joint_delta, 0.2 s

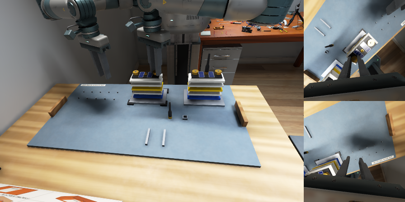R joints 90 64 -86 123 92 -93 87, 493 -341 1011, 0 0 -100, -48 -88 0, 37. L joints 89 2 -85 103 90 -95 63, 471 -117 1015, 0 0 -100, -62 -78 0, 23. Torso joints 737. Base. Camera 1049 -15 1344, -75 -17 -64, -15 98 -9

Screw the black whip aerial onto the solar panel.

R503500501499503497500500 L508498494496507502104488 T497 B500500500
